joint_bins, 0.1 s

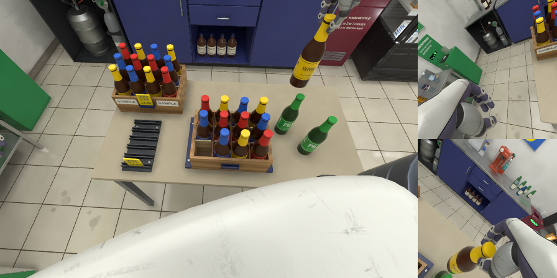R joints 95 91 -78 111 73 -77 38, 484 -494 455, 0 -1 -100, 95 -31 0, 21, tips 15 28 124, 24 65 126, 6 63 125, -10 43 56, -22 42 51. L joints 55 83 -61 119 55 -62 53, 501 399 313, 0 0 -100, -98 -18 0, 13, tips 15 -33 125, 24 -61 126, 7 -61 126, -10 -40 66, -21 -39 59. Torso joints 814. Base. Head -20 61. Camera 113 -24 747, 46 -17 -87, -35 -94 0

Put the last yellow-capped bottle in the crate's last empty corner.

128 124 131 140 126 121 143 16 128 128 128 128 128 128 128 128 128 128 128 128 128 128 128 128 128 128 128 128 128 128 35 128 128 128 128 128 128 128 128 128 128 128 128 128 128 128 128 128 128 128 128 128
